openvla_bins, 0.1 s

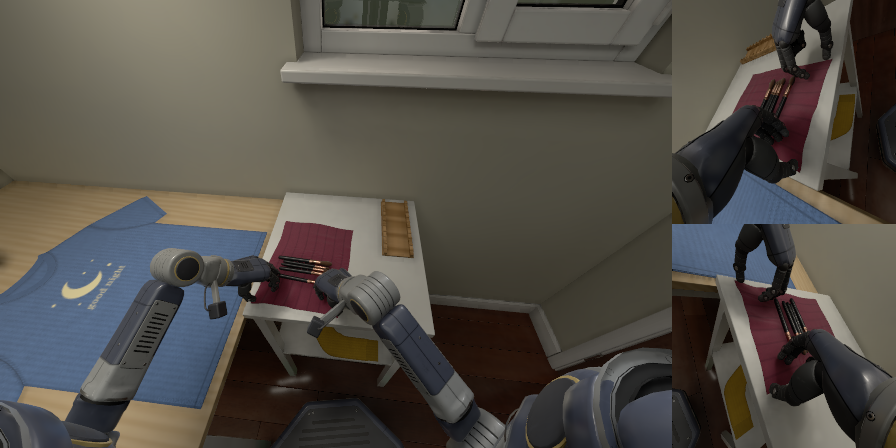R -15 199 627, 0 67 74, -58 -61 54, 39, tips 15 20 125, 24 74 125, 7 74 126, -10 40 66, -21 39 59. L -190 177 645, 0 67 74, -82 43 -39, 39, tips 15 -20 124, 21 -74 125, 4 -74 125, -12 -75 122, -28 -76 109. Base. Camera 1422, 0 -67 -74

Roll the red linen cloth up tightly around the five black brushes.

128 130 130 128 128 129 105 128 128 128 128 128 128 128 128 128 128 128 128 128 128 128 128 130 130 128 129 129 104 128 128 128 128 128 128 128 128 128 128 128 128 128 128 128 128 128 128
